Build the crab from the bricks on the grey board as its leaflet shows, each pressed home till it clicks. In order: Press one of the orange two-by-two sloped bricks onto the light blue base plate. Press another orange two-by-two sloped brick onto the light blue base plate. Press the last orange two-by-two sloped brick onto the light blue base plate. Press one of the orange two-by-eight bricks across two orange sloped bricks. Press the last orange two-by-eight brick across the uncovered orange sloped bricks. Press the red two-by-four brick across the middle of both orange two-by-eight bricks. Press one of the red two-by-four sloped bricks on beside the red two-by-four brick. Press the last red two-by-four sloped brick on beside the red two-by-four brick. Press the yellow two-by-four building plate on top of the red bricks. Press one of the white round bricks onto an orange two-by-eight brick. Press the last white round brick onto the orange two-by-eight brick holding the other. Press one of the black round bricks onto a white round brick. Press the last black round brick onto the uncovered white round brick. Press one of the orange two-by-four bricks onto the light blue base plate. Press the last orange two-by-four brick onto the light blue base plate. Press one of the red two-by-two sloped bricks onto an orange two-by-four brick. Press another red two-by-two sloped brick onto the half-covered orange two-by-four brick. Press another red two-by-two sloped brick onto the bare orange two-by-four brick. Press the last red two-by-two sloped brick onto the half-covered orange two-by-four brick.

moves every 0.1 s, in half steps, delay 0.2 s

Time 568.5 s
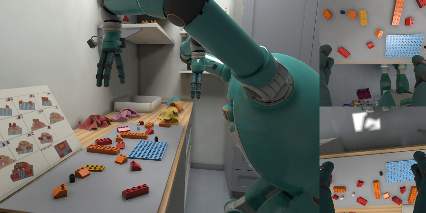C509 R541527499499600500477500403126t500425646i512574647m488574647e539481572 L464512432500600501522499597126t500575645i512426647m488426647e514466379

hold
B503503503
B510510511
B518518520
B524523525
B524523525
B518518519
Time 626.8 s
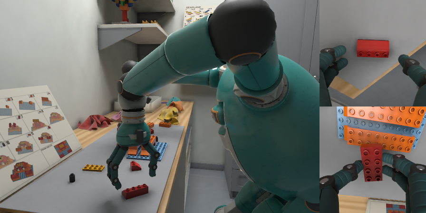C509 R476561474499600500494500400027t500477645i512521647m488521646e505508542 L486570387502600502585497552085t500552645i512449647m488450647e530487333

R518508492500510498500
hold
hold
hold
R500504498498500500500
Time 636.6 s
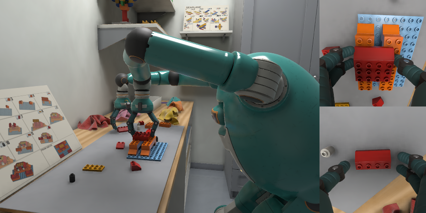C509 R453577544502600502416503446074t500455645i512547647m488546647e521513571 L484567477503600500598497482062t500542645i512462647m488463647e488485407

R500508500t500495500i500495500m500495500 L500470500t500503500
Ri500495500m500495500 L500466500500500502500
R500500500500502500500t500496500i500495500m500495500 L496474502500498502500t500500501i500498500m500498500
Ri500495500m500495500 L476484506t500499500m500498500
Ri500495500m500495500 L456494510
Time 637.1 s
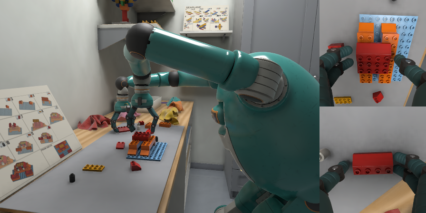C509 R453579544502600502416503446072t500451646i512540647m488539647e521514571 L483560478502600500598499483068t500544646i512459647m488459647e489482406

R500496500i500495500m500495500 L454502510
R500490500i500495500m500495500 L466506508500500502500e500504514
R500482500i500495500m500495500 L482512504
R502476500i500495500m500495500 L494518502
R500474500i500495500m500495500 L500524500
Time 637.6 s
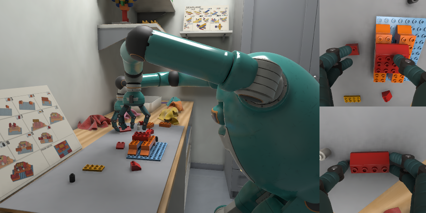C509 R453576544502600502416503446065t500451646i512533647m488533647e521513571 L474562480501600500599499483068t500543645i512458646m488458647e489484409

R500478500i500495500m500495500 L500528500
R498484500i500494500m500495500 L500532500
R498490502i500494500m500495500 L500538500t500499501
Ri500494500m500495500 Lt500500502
Ri500494500m500495500 L500530500
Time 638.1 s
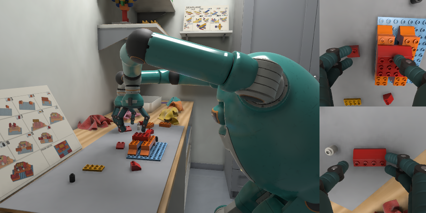C509 R454572544502600502416503447058t500451646i512525647m488526647e521511571 L474563480503600500598497482068t500543644i512458646m488458647e488486410

Ri500494500m500495500 L502508500t500500503
R498500500i500494500m500495500 L502486500
Ri500494500m500495500 L500484500502498508500
Ri500494500m500495500 L500488500
Ri500494500m500495500 Lt500500499
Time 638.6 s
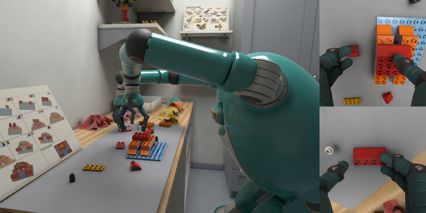C509 R453572544502600502416503447051t500451646i512518647m488519647e521511571 L474561480502600500598498483068t500543647i512458646m488458647e489485410

Ri500494500m500495500
Ri500494500m500495500 L500500500
Ri500494500m500495500
Ri500494500m500495500
Ri500495500m500495500
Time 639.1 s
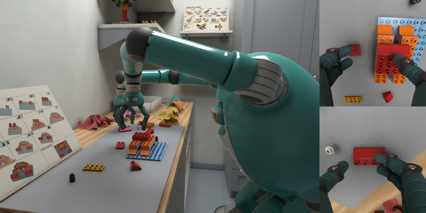C509 R453572544502600502416503447043t500451646i512509647m488512647e521511571 L474561480501600500599499483068t500543646i512458646m488458647e489484409

Rm500495500
Rm500494500
Rt500506500i500496498m500497499
Rt500505500i500499500m500497500
Rt500506500
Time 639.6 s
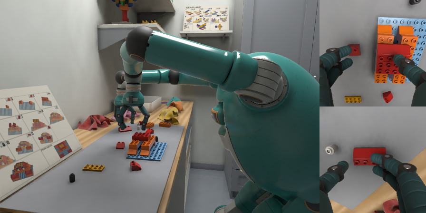C509 R454572544502600502416503447036t500451646i512504647m488505647e521511571 L474561480501600500599499483068t500543646i512458646m488458647e489484409

Rt500505500i500501500
Rt500505500
Rt500505500
Rt500505500
Rt500505500
Rt500505500
Rt500505500
Rt500505500
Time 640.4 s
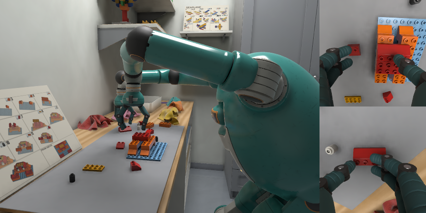C509 R454572544502600502416503447021t500466646i512504646m488504647e521511571 L474561480501600500599499483068t500543646i512458646m488458647e489484409

Rt500505500
Rt500505500
Rt500505500
Rt500505500
Rt500505500
Rt500505500
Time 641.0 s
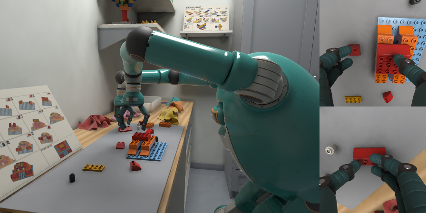C509 R454572544502600502416503447014t500473646i512504646m488504647e521511571 L474561480501600500599499483068t500543646i512458646m488458647e489484409

Rt500505500
Rt500505500
Rt500505500
Rt500506500
Rt500505500
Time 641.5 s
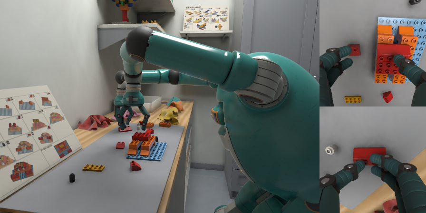C509 R454572544502600502416503447006t500481646i512504646m488504647e521511571 L474561480501600500599499483068t500543646i512458646m488458647e489484409

Rt500505500
Rt500497500i500515501m500515500
Rt500487500i500522501m500521500
Rt500479500i500528500m500527500
Rt500474500i500527500m500530500
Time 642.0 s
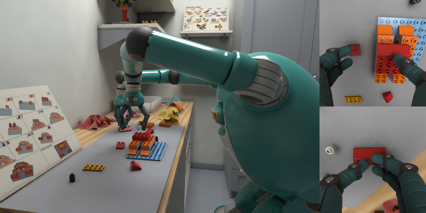C509 R454572544502600502416503447023t500478646i512518647m488517647e521511571 L474561480501600500599499483068t500543646i512458646m488458647e489484409

Rt500474500i500529500m500530500
hold
Ri500513499m500512499
hold
hold
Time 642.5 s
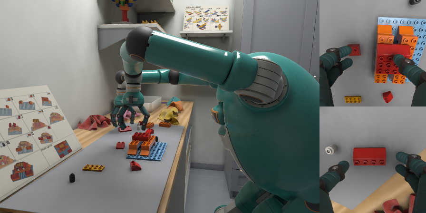C509 R454572544502600502416503447084t500449646i512550647m488550647e521511571 L474561480501600500599499483068t500543646i512458646m488458647e489484409

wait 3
R506506504500502500500t500505500i500495500m500496500 L498494498500498500500
R510514506500506500500t500506500m500495500 L496490490500492500500
R508528506i500495500m500495500 L482490458500464500500
R504538502i500495500m500495500 L464492422500434500500e504482438
R500530498i500495500m500495500 L450496392500412500500e510478416
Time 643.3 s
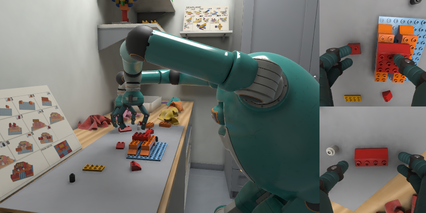C509 R455574545502600502414503449078t500453646i512547646m488547647e522512572 L473559478501600500599499489068t500543646i512458646m488458647e489483406

R500516500i500495500m500495500 L444498378500398502500
Rt500502499i500495500m500495500 L442506370500390502500
R500502500t500503499i500495500m500495500 L440514370500390500500
Rt500504500i500495500m500495500 L442540372500392500500e516510428
R500498498500502500500t500505500i500495500m500495500 L444560382500398500500e512518444
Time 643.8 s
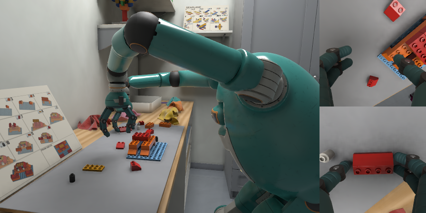C509 R455579545502600502414503449068t500456645i512540646m488540647e522514572 L458560444500600501564499577068t500543646i512458646m488458647e492480382

R506488484500504500500t500505500i500495500m500495500 L458554412500424502500
R512472462500510500500t500501500i500495500m500495500 L476536448498454500500
R524444422500520500500t500503500i500498500m500498500e488472488 L490516478498480502500
R538426388500528498500t500508499i500495499m500495499e478464476 L498506494
R544418368500532498500t500515498i500492499m500492499e474464466 L500500498500500500500
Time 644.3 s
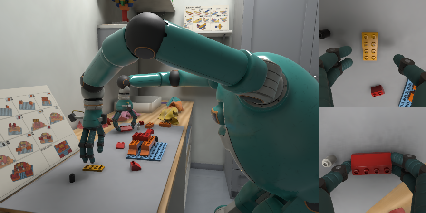C509 R458573536502600501410502456061t500458645i512536647m488536647e521511571 L448572424500600500509500600068t500543646i512458646m488458647e494484373

R546424364500532498500t500515498i500491499m500491499e466470454
R544446364500534498500t500515498i500489498m500489498e462478444
R546474364500536498500e458486432
R544486362500536498500
R546498362500534498500
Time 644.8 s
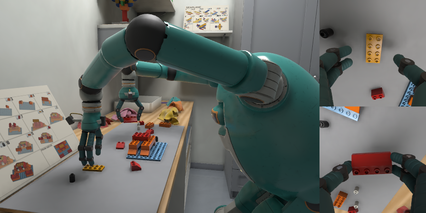C509 R469556500502600501401502485059t500460645i512536646m488536647e512504558 L448571424500600500509500600068t500543646i512458646m488458647e494484373

R544508366500534498500
R540514374498532500500
R530518406498524500500
R516518446500514500500
R506512476
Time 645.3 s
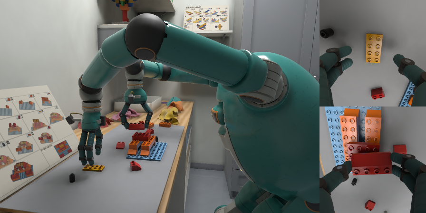C509 R479559466503600500401503513059t500460645i512536646m488536646e503505536 L448572424500600500509500600068t500543646i512458646m488458647e494484373

R502504494498502500500
hold
hold
R500500500
Lt500505501i500495501m500495501
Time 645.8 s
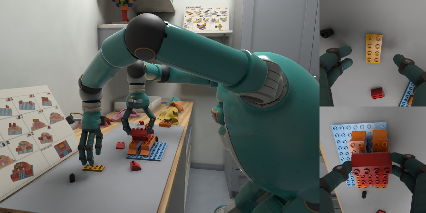C509 R480560463503600500401503516059t500460645i512536646m488536646e503506533 L448571424500600500509500600068t500543646i512458646m488458647e494484373

Lt500515502i500485502m500485502
Lt500525501i500479502m500475501
Lt500523500i500473499m500474499
Lt500519498m500481498
Lt500509498
